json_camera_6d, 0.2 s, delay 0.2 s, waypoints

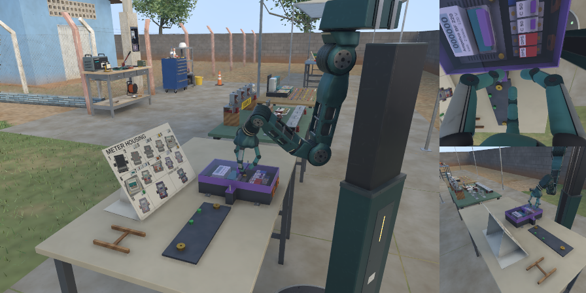R 102 78 1219, -3 92 40, 55 35 -76, 34, tips 0 -26 152, 22 12 153, -22 13 152. Base. Camera 646, 0 -94 -34
{"arm": {"position": [0.102, 0.078, 1.219], "rotation": [0.833, -0.199, 0.516, 0.552, 0.348, -0.757], "gripper": 0.034, "thumb": [0.000, -0.026, 0.152], "index": [0.022, 0.012, 0.153], "middle": [-0.022, 0.013, 0.152]}, "base": [0.000, 0.000, 0.000]}

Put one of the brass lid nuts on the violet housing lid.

{"arm": {"position": [0.101, 0.078, 1.219], "rotation": [0.833, -0.199, 0.516, 0.552, 0.349, -0.757], "gripper": 0.034, "thumb": [0.000, -0.026, 0.152], "index": [0.022, 0.012, 0.152], "middle": [-0.021, 0.012, 0.152]}, "base": [0.034, 0.006, 0.347]}
